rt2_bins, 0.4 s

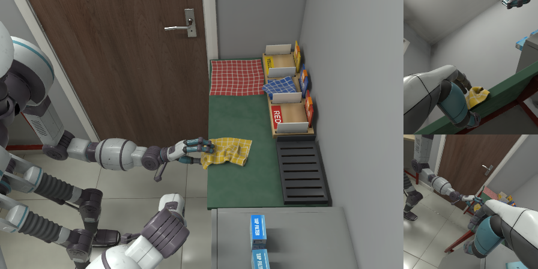R 613 -240 190, 1 0 -100, 0 100 0, 36, tips 21 30 153, 30 86 154, 6 86 155. L 688 139 0, 97 -5 -23, -22 2 -97, 65, tips 21 -15 153, 30 -100 154, 6 -102 154. Base. Camera 781 -649 1125, -8 62 -78, 100 3 -8

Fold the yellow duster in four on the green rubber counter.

0 128 128 128 128 128 128 178 128 128 128 128 128 128 128 128 128 125 128 130 128 128 128 144 128 124 128 128 133 128 128 133 128 128 128 128
